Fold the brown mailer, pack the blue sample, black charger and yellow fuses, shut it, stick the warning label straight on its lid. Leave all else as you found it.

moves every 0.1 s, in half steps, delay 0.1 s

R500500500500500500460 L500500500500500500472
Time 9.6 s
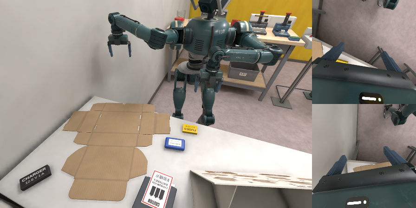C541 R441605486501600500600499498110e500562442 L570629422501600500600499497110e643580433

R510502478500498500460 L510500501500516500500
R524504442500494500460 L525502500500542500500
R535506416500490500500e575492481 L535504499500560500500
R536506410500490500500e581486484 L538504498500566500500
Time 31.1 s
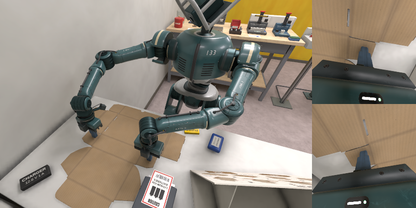C541 R421657365500600499589500455000e429589438 L491657333500600500591500459000e564597348

R506514502 L498512477498506499500
R504514501 L499512481
R504514501 L500512485500502500500
hold
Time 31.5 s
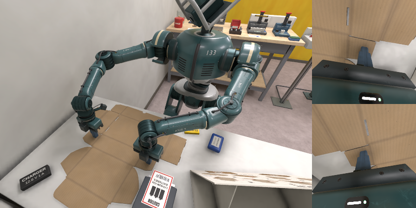C541 R422657365500600499589500455000e429589438 L491657330500600500589500455000e563596349

hold
hold
R477490510 L518490486
R449470520502498499500 L535472478499496498500
R423472525500498500500 L551480472
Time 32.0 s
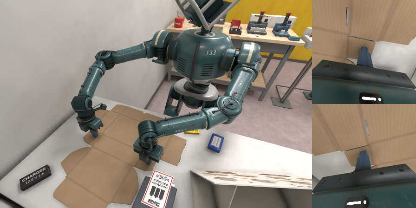C541 R421656365500600500590500456000e429589439 L492657329500600500589500455000e564596348

R416494528500496500500 L557502474500498500500
R434522522 L539524479500498500500
R469536508 L510530492500498500500
R503528497 L486522507
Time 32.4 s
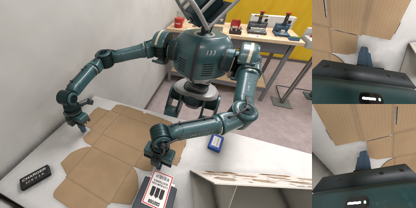C541 R405654370501600500590499457000e429589441 L502656323500600500590499457000e574596343

R523512490 L474510514
R521508489 L478508513
hold
hold
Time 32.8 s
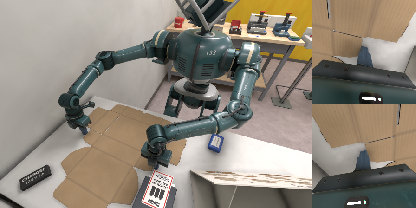C541 R407657369500600500590500457000e429590440 L499658325501600499590499457000e570597345

R507486496e498486499 L493488504
R510466494 L490466508
R515450490 L482450512
R524450488 L477448515
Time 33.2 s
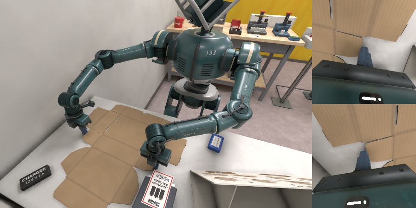C541 R407654369500600501590501457000e429588440 L499655325502600499591498458000e570596345

R531456483 L468454519e475470508
R529468485 L469464517501502502500
R501496498 L499494502
R465530514 L535530484
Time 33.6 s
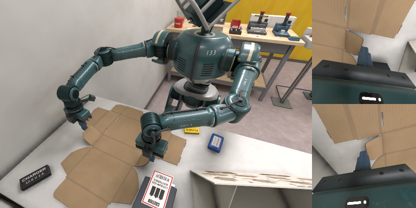C541 R411644367499600501590501457000e428584440 L494645327502600499591498458000e566590346

R458554520 L543554478
R471560515 L529560485
R495546503 L503546497
R514522493 L484524506
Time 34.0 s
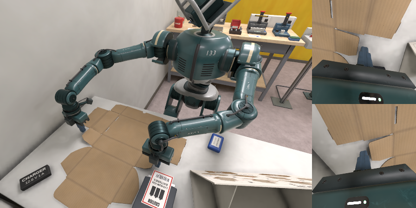C541 R405654370501600501590500457000e429588440 L501654324501600500590499457000e573595343

R526484488 L476486512
R528456487e498478499 L474454514
R533444484e498472493 L467442516
R541450480 L459450522
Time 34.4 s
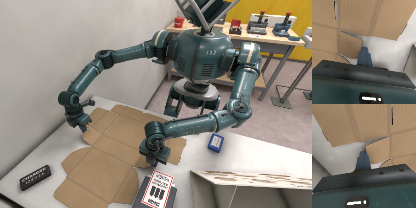C541 R409652368500600500590500457000e429587440 L497653326501600500590499457000e569595345

R550460474 L450462526
R557470472 L445470529501500502500
R560486470498500493500 L442486530504500507500
R557498472494500484500 L441498528507500514500
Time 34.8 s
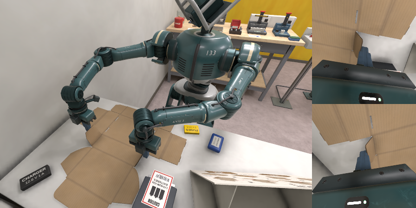C541 R419643364500600500590500457000e429584438 L487644331500600500590500457000e559590351

R555512473490500477500 L443512526511500521500e485506517
R552524474487502472500 L448524524513500528500
R545536479485502469500 L456534519513500530500
R538544481483500469500 L462544517514500533500
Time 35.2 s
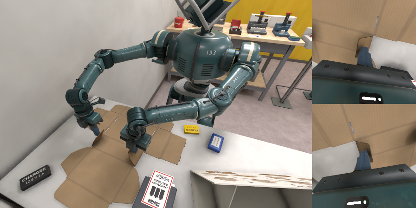C541 R431645358515599494589483457000e430587436 L475646337486599507589516458000e554591355

R528548487483500469500 L470548513514500533500
R519544492487500472500 L481546508513500528500
R507528496492500483500 L491528504508500517500
hold
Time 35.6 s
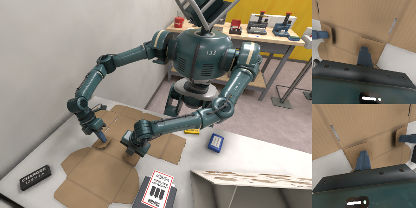C541 R437654355537591483582459460000e431595437 L468655340464592517583540460000e559601353

L498512501502500501500
hold
hold
R500506500501500502500 L499508502499500496500
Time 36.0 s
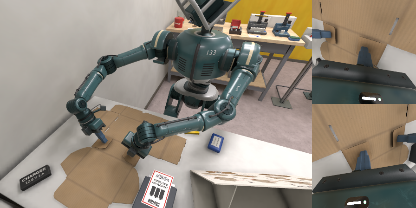C541 R437654355539590481581457461000e431596438 L468655340461590518581543461000e561602353

R495488503507500512500e497478497 L505490497494500484500
R486468507514500526500 L514468493489500472500
R472450513516500533500 L528450487484500467500
R462450519516500533500 L541450484482500466500
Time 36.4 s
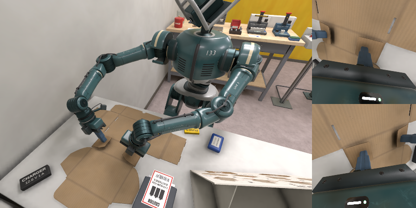C541 R436651355531594486585466459000e430592437 L469652339470594514585533460000e557598354

R450460524516500533500 L549462478484500467500
R443474528516500533500 L557472474486500467500
R435484537512500524500 L570480471490500477500e526478472
R431490548507498512500 L581490474493500486500
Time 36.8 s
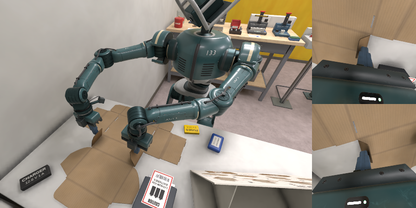C541 R426643360506600497590493457000e430585437 L480644334494600503590506457000e555589354

R447500569503500505500 L587502500
R472510590 L586510535
R489516603e483494603 L587514556
R497518605 L585518564
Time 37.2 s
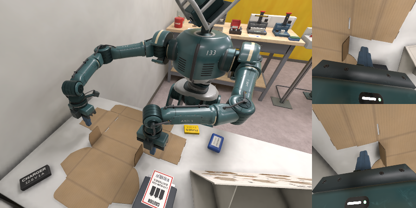C541 R415643375500600500590500457000e426584449 L498643335500600499590500457000e572591343

R510520604 L576522574501500498500e572520480
R523522601 L565522583e553520489
R534522600 L555522589e536520495
R539522597 L550524592e527522499
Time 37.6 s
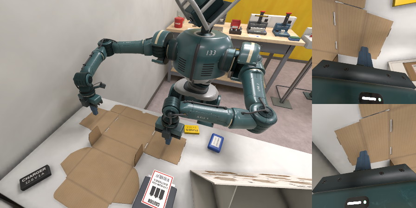C541 R417647397500600500590500457000e426583471 L514647350500600499590499457000e587596338

R541524594 L547528595e518526503
R542528590 L546530593e511528505
R531534564 L530536566
R519540532 L512540534
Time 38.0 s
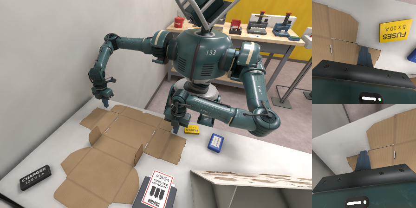C541 R425652417500600500590500457000e430582491 L525653370500600499590499457000e592601338

R520532503 L489530518
R528514489 L475516516
R524506488 L476508512
L483510508
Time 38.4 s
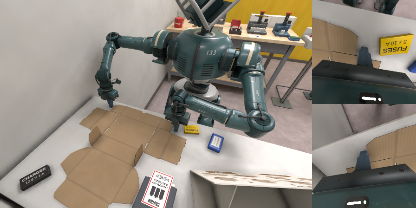C541 R430657420500600500590501457000e431582492 L525658375501600499590498457000e589604340

hold
hold
R504486493501498498500 L488488507
R507468489 L483466508501498502500
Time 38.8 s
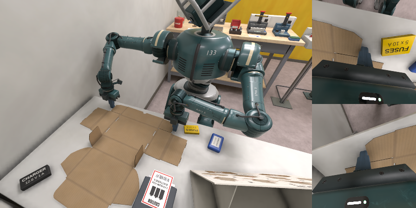C541 R431657420499600501590501457000e431582492 L524658375502600499590498457000e588604340

R514452487499498498500 L481450509
R524450486 L476448512
R532454481 L469454517
R531466483 L469464515
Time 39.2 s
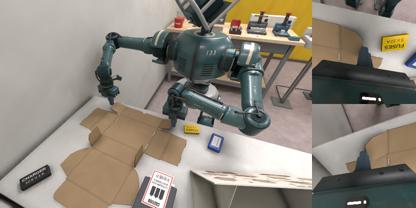C541 R432648419499600501590501457000e431581492 L521649377502600499591498458000e584601340

R501498498 L500496500
R465530514 L533530484
R458554518 L541554478
R472558513 L529560485
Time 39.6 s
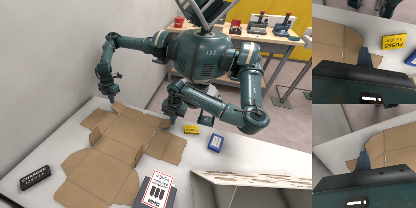C541 R432647419500600501591500458000e431581492 L522648377501600499591499458000e585600340

R495548505 L505546497
R514524493 L483522508e484506506
R524486488 L474486512e470486503
R526454486 L474456514
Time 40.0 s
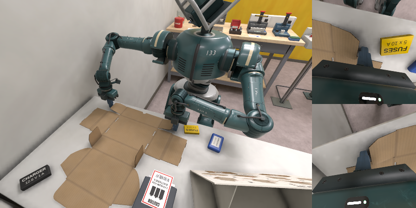C541 R430657420501600501591500458000e431582492 L523657376501600500591499458000e589605340

R534442482 L467442516
R542448480 L458448520
R550460476 L450460524
R555470473 L445470527501500502500
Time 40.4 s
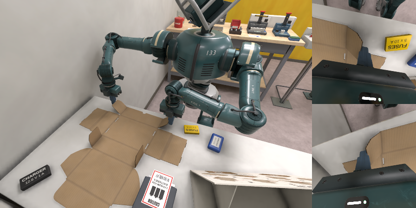C541 R437646416500600501591500458000e430581490 L517647379501600499591499458000e580600341

R559484472496500493500 L443484528504500507500
R559498472493500486500 L441496526507500514500
R557510474490500477500 L444512525510500523500
R552522474487500472500 L448524524513500528500
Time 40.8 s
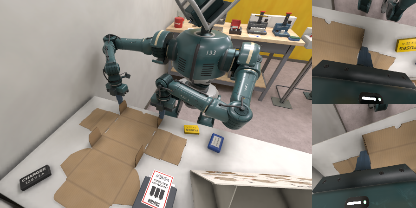C541 R449642411505600498591495458000e428582484 L504643384496600502591505458000e570599345

R545534479485500469500 L456536519515500531500
R538542483485500469500 L460544516514500533500
R528548487485500469500 L472548513514500533500
R519546491485500471500 L481544508513500528500
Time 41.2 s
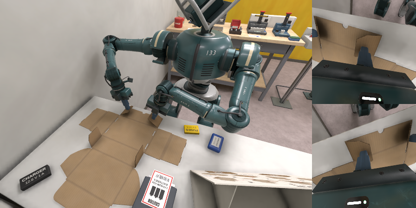C541 R459649406527596489587471460000e428583485 L494650389474596512587529460000e574608347

R507528496491502481500 L491528504508500519500
R500500500500500500510 L500500500500500500500
R501504498500500500505
R498502499500500500500
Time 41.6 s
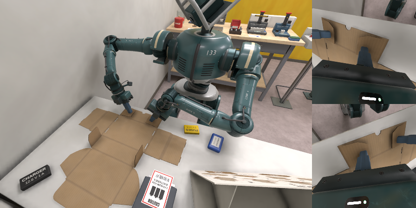C541 R461654405537591484583460462001e429584486 L492655390462591517582542462000e579614347

hold
hold
R498498501501500502500 L502496499499500498500
R491478504507500514500 L510476494493500486500
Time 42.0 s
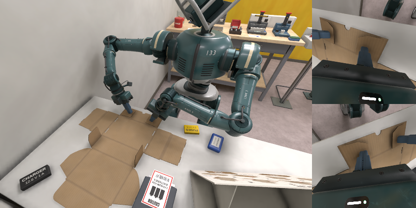C541 R461654405537591483583459462000e429584486 L492655390464592517583540462000e578614347

R483458508512500526500 L521454491488500474500
R469450515514502533500 L532448488486502467500
R459456520514502533500 L542456482484502467500
R451468522514500533500 L549466478484500467500
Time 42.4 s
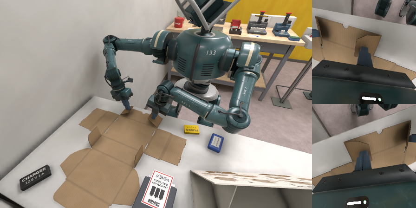C541 R457647407521597490588476459000e428583485 L496647388479597510588524459000e572605346

R444478525515500531500 L557478474485500469500
R430486529511500520500 L567488464491500479500
R414494529506500508500 L577494450496500491500
R403504516 L573502434e586494465
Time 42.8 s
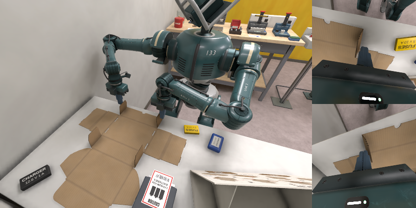C541 R445641412501600499590499457000e429582486 L509642382499600500591501458000e573599344

R399512500 L564512422e589494470
R397518491 L558516414
R398518488499500502500 L556518411
R399518484 L553520410
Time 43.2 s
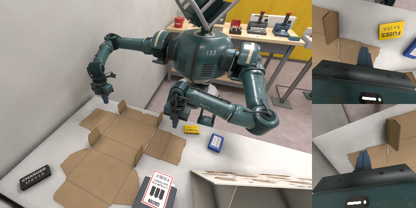C541 R423643413501600500590499457000e429582488 L523643366500600500591500458000e592598338

R400524478 L546524411
R407534469 L536534410
R418544464e487512439 L525542413
R447548472 L511548443
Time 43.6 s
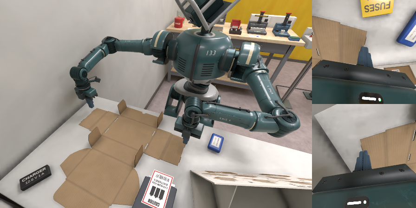C541 R402648409501600500590499457000e427585479 L533649347500600500591500458000e607599337

R480544482 L500544475
R512530487 L485528502
R527514484 L472512511
R521504489 L479504511
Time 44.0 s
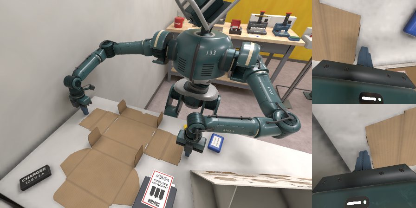C541 R397657404501600500590500457000e426587472 L534658340501600500590500457000e608602337

L493500504
hold
hold
R505488489501498498500 L495482505501498502500
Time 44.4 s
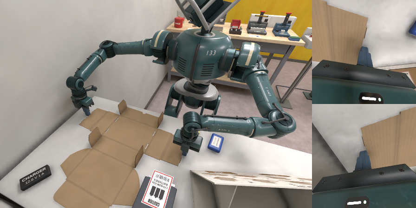C541 R399657403499600500590501457000e426587472 L532658341501600500591499458000e605602337

R505472483501496498500 L492464506
R511460482 L487454509e491474494
R518456486 L482456512
R524454486 L476458514
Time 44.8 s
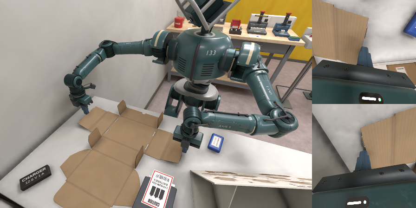C541 R399651402499600501591501458000e426586471 L531651341501600500591499459000e605599337

R531458483 L471460515
R534462482 L467462516
R527472484 L474472514
R491508502 L511506497
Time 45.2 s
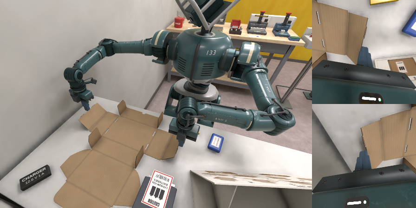C541 R404642399499600501591501458000e426584471 L525642344501600500591499459000e600595336

R454544519 L547544479
R451564522 L550566476
R469566515 L531566485
R495550503 L504548499
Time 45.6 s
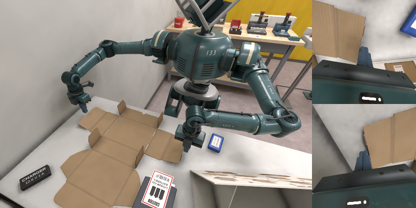C541 R397651402500600501591500459000e426586471 L533652340500600500591500459000e607599337

R516522494 L486522507
R526478486 L474480514
R533444486 L467442516
R544430481 L455428521e452464494
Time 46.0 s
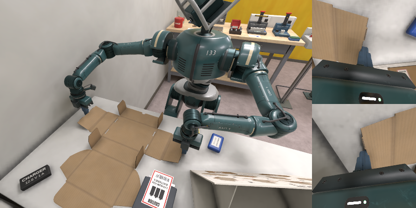C541 R400652401500600501591500459000e426587470 L530653342501600500591499459000e605601337

R554436475 L448434526
R560444470 L440442530
R566450468499500498500 L436450533
R569458466494500490500e497486487 L431458534504500509500
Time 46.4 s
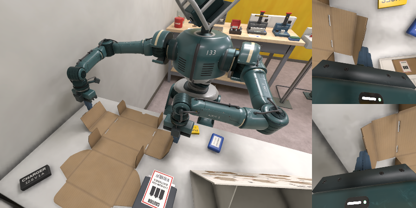C541 R411639396500600500591501459000e426584470 L519639347500600500591500459000e594594337

R571464467492500483500 L427462533508500517500
R575472466490500477500 L427472534511500521500
R578482465490500475500 L424482536510500525500
R578494465490500475500 L422494535510500525500
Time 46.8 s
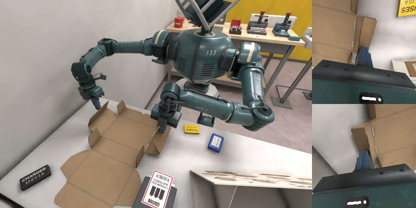C541 R426632389512599494590487459000e425582467 L504632354489599506591513459000e583593339

R576502462488500476500 L422502535510500523500
R576514464488500476500 L423514533510500523500e471522517
R566516470491500479500 L434518530511500521500e477520515
R521496489499500496500 L479498511503500505500
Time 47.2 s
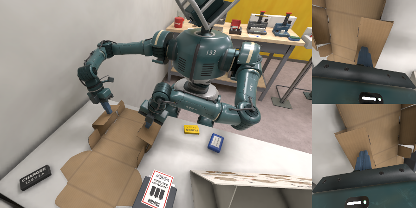C541 R443633382529595487586468461000e425584464 L487633361471595513587531461000e576596342

R472472511506500516500 L528474489493500486500
R441464526510500525500 L559464474488500474500
R431470534512500526500 L570468469487500472500
R425482534512500526500 L576482464488502474500
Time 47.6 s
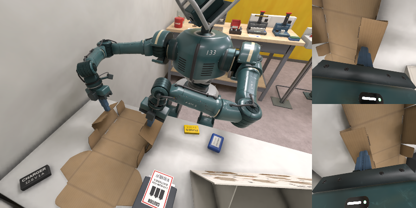C541 R437628384519598491589479460000e425583463 L493628359481598508589520460000e574592342

R422496535512500526500 L578496463488500476500
R422510535511500521500 L578510463491500479500
R427514534509500515500 L576514464492500481500e548492484
R439488527504500509500e500488515 L563486471e550466482
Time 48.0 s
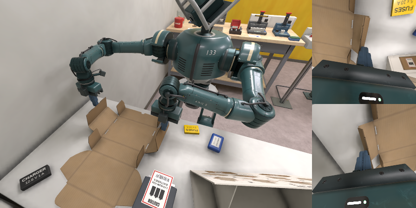C541 R420627392503600499591497459000e425582466 L509628351497600501591503459000e581589339

R455456521 L547454479e543440485
R476460512 L526460488e525454492
R493486504 L507486496
hold
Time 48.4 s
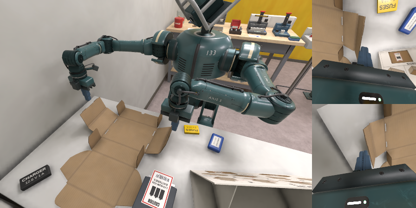C541 R412621395500600500591500459000e425579468 L518622347500600500591500459000e590580336

hold
R538474498500500500528 L477478515496522507540
R576456501 L452458527494542515540
R594476519 L437464533493550519540
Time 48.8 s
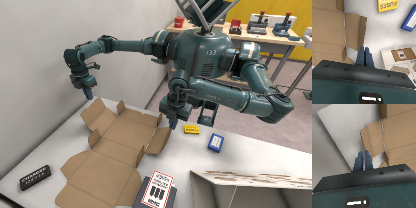C541 R418618395500600500591500459011e425579468 L514619349497600499586502449007e589579336

R596512538 L429486533493550519540
R594534545501500498500 L425506534493550519540
R589544548501498498500 L425518532493550519540
R576560551501496498500 L428528531493550519540
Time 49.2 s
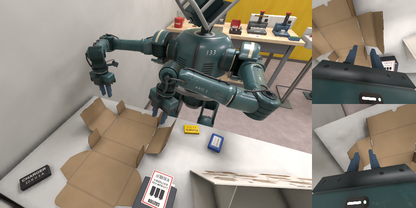C541 R437621403499600500591501459028e426579475 L499617356482598498561509421043e580579339

R557578552501496498500e505506528 L428532529493550519540e467520514
R538592543501496498500 L431538527491550518533
R524596533 L435544526491548518500
R513578520501498498500 L437548527493548519500
